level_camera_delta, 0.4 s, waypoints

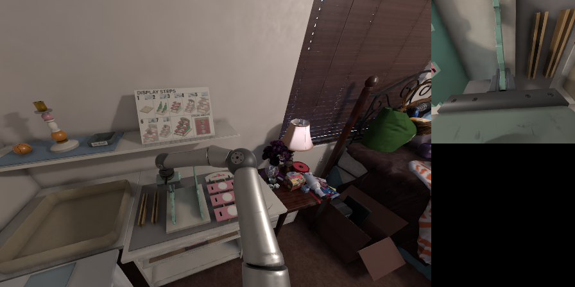R -244 622 553, -4 99 13, -96 -1 -26, 9. Camera 743, 0 51 86, 100 0 0

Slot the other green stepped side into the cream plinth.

R500505500500500500491
